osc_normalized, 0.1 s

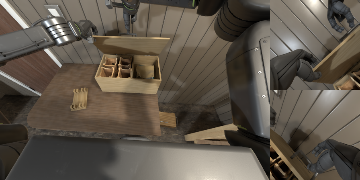R 633 67 388, 9 2 -100, 98 16 9, 30, tips 13 18 105, 20 60 106, 5 60 105, -8 34 55, -18 33 50. L 600 239 363, 52 -4 -85, -85 6 -52, 19, tips 13 -24 104, 20 -55 105, 5 -55 106, -8 -33 55, -18 -33 50. Base. Head 3 57. Camera 124 6 610, 54 3 -84, 5 -100 0

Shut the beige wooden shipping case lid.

[-0.002, 0.003, -0.027, 0.000, 0.000, 0.000, 0.27, 0.000, 0.000, 0.000, 0.000, 0.000, 0.000, 0.000, 0.000, 0.000, 0.000, 0.000, 0.000, 0.000, 0.000, 0.000, 0.000, 0.000, 0.000, 0.000, 0.000, 0.000, 0.62, 0.000, 0.000, 0.000, 0.000, 0.000, 0.000, 0.000, 0.000, 0.000, 0.000, 0.000, 0.000, 0.000, 0.000, 0.000, 0.000, 0.000, 0.000, 0.000, 0.000]
